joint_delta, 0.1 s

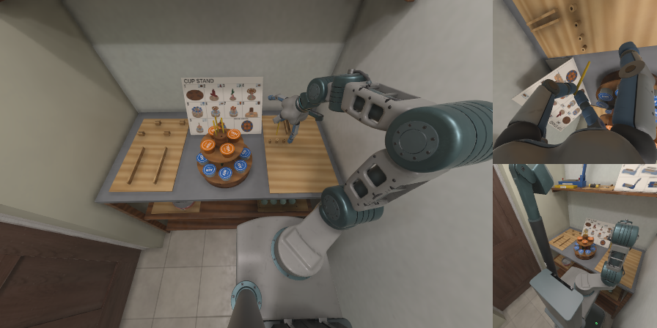R joints 52 -62 -6 122 -12 31 -100, 561 1 234, 48 27 -84, -49 87 0, 1, tips 0 -9 158, 103 0 153, 0 11 158, -102 0 153. Torso joints 590. Base. Camera 10 161 729, 54 -1 -84, -2 -100 0

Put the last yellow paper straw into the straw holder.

R445451428504562564565499t500505497i500500500m500491495r500500500 B500500500
